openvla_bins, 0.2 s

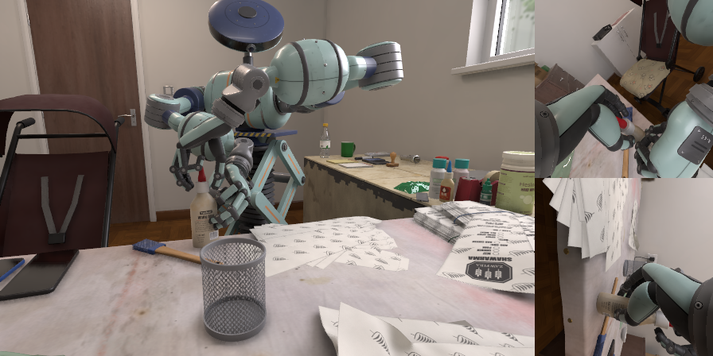R -114 86 628, -63 66 -42, 62 10 -78, 22, tips 16 28 124, 24 64 125, 6 65 124, -10 43 56. L -132 11 609, 1 99 17, 100 0 -6, 37, tips 15 -21 124, 23 -73 125, 6 -73 125, -10 -40 66. Camera 260, -1 -98 -20

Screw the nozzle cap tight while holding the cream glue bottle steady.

128 128 128 128 128 128 19 128 128 128 128 128 128 128 128 128 128 128 128 128 128 128 127 82 118 99 128 128 128 128 128 128 128 128 128 128 128 128
